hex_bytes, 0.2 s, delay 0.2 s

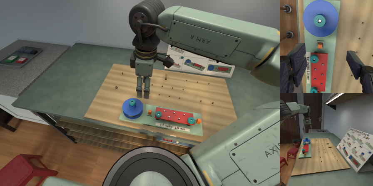R 18 360 325, 0 100 0, 15 0 99, 68. Base. Camera 1315, 0 77 63, 100 0 0

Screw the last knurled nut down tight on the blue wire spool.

61488E7A17EC7F17FE000800800800
